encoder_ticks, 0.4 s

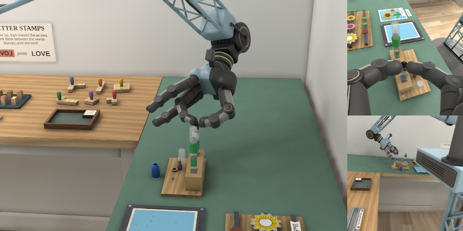R joints -17 67 16 67 -41 105 -108, 698 155 129, -43 -75 -50, -87 49 1, 5, tips 0 -17 158, 30 110 167, 0 12 160, -30 113 167. Torso joints 530. Camera 572 -835 630, 7 90 -43, 100 -9 -3
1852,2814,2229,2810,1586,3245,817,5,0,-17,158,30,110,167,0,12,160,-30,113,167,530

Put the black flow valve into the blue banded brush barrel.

1851,2816,2226,2813,1585,3247,819,0,0,-14,157,30,110,167,0,8,159,-30,116,165,530
